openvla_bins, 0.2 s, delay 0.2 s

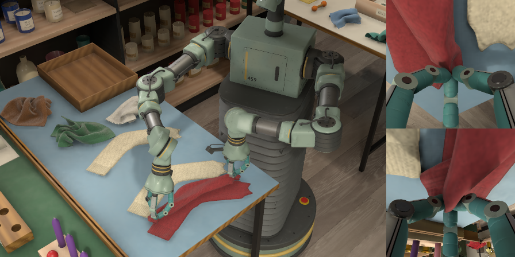R -117 280 1631, -10 95 30, 69 29 -67, 2, tips 0 -10 145, 6 4 143, -8 4 143. L 147 155 1774, 2 76 65, -56 -53 64, 0, tips 0 11 145, 6 -4 143, -5 -2 142. Base. Camera 1315, -2 -76 -65

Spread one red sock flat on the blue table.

134 133 125 128 128 128 0 128 128 128 128 128 128 128 128 128 132 134 124 128 133 132 0 128 128 128 128 128 128 128 128 128 128 128 128
